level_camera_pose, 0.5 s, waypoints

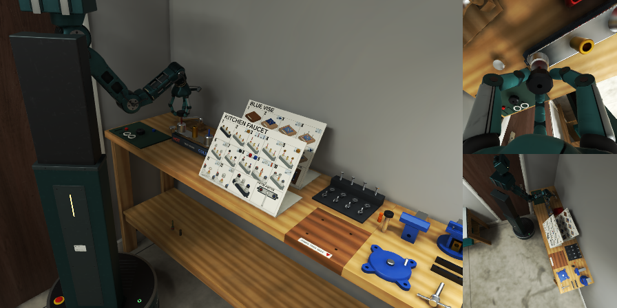R -223 628 1678, 0 100 0, -20 0 -98, 40, tips 0 -27 152, 24 14 152, -26 15 152. Base. Camera 791, 2 45 89, 100 -5 0
R444657669500600500480500402040t500500500i500500500m500500500 B500500500

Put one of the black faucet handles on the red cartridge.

R444660669500600500480500402025t500516494i480490490m521488490
